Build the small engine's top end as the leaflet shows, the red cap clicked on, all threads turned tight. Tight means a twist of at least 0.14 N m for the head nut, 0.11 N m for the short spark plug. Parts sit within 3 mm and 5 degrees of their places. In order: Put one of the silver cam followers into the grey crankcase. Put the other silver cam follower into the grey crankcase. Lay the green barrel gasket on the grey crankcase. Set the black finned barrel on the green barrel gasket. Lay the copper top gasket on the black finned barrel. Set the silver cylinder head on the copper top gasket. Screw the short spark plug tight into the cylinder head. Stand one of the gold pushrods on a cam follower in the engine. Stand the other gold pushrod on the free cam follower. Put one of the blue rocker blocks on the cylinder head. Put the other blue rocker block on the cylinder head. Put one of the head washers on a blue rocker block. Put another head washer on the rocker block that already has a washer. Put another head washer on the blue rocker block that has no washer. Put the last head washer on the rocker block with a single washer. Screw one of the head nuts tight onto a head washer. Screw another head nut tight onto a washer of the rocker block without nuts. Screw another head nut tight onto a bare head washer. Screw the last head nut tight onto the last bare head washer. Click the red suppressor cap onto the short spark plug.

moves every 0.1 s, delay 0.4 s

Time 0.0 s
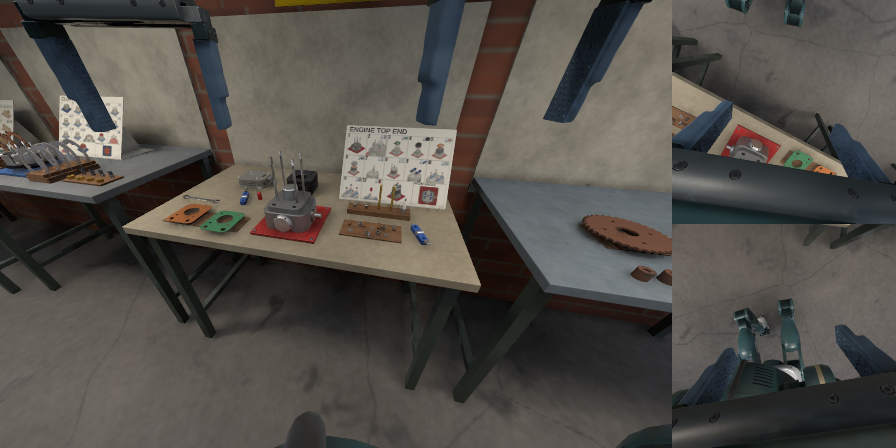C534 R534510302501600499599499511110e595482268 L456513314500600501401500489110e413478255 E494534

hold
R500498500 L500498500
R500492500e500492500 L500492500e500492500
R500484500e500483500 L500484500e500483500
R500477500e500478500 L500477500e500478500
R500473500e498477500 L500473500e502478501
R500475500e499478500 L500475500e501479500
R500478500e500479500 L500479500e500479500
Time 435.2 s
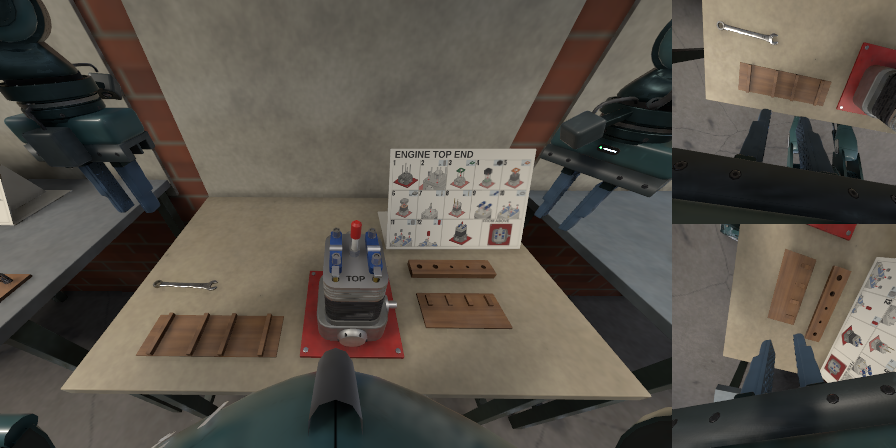C541 R583557315500600500450500587023e628516256 L421553315501600500600499500030e374526264 E500541

hold
hold
hold
hold
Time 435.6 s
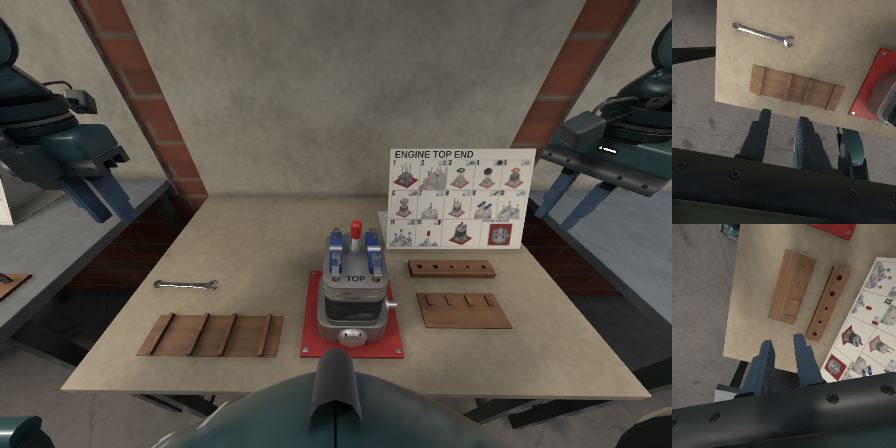C541 R583557315500600500450500587023e628516256 L418555315500600500600500500030e372527262 E500541

hold
hold
hold
hold
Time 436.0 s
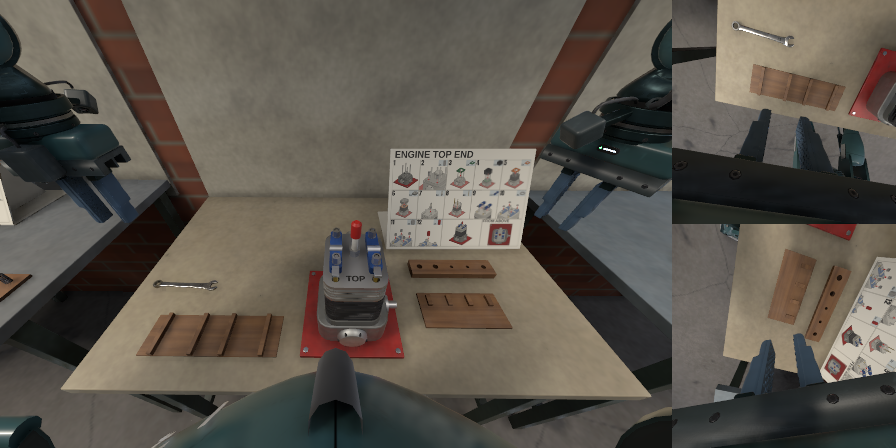C541 R582557315500600500450500587023e628516256 L418555315500600500600500500030e372527262 E500541

hold
hold
hold
hold
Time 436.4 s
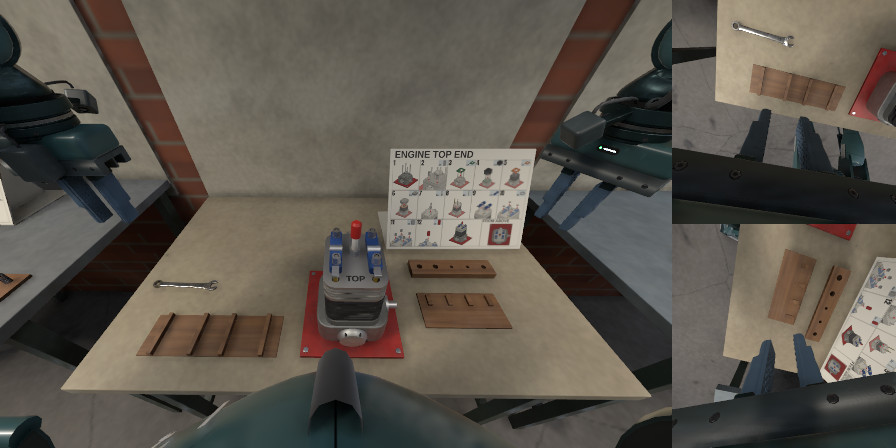C541 R582557315500600500450500587023e628516256 L418555315500600500600500500030e372527262 E500541

done
